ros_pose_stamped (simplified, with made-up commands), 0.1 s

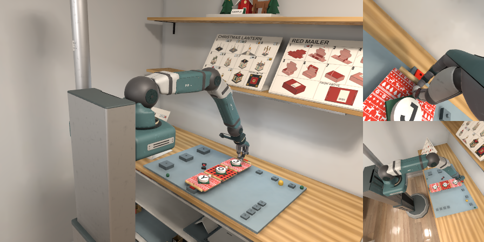R 752 2 938, 3 0 -100, 100 -2 3, 0, tips 14 35 125, 16 58 125, 6 44 74. Base. Camera -484 -718 1582, 68 66 -30, 71 -70 5
pose: {position: {x: 0.7524, y: 0.0015, z: 0.9385}, orientation: {x: 0.714, y: 0.700, z: 0.011, w: 0.011}}
gripper: {position: 0.0004}
thumb: {thumb_x: 0.0143, thumb_y: 0.0353, thumb_z: 0.1249}
index: {index_x: 0.0158, index_y: 0.0579, index_z: 0.1255}
middle: {middle_x: 0.0063, middle_y: 0.0436, middle_z: 0.0744}
base: {forward: 0.0000, left: 0.0000, turn_left: 0.000}

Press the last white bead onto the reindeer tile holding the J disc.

pose: {position: {x: 0.7517, y: 0.0006, z: 0.9373}, orientation: {x: 0.714, y: 0.700, z: 0.010, w: 0.012}}
gripper: {position: 0.0000}
thumb: {thumb_x: 0.0162, thumb_y: 0.0400, thumb_z: 0.1241}
index: {index_x: 0.0158, index_y: 0.0556, index_z: 0.1248}
middle: {middle_x: 0.0063, middle_y: 0.0434, middle_z: 0.0749}
base: {forward: 0.0001, left: 0.0000, turn_left: 0.000}
